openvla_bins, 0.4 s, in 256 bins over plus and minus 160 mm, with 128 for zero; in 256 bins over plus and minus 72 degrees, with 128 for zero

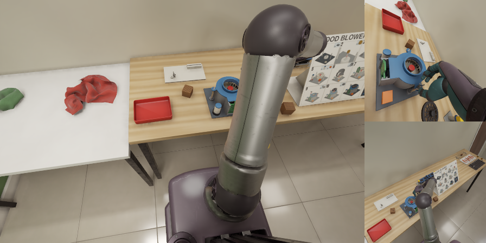R 295 -187 722, -4 48 88, -85 -48 23, 23, tips 15 28 125, 23 66 125, 7 66 125, -10 40 66, -22 39 59. Base. Camera 646, 0 -52 -86

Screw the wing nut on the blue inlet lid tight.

128 135 139 128 121 117 34 128 133 128 128 125 128 128 124 128 128 128 128 128 128 128 128 128 128
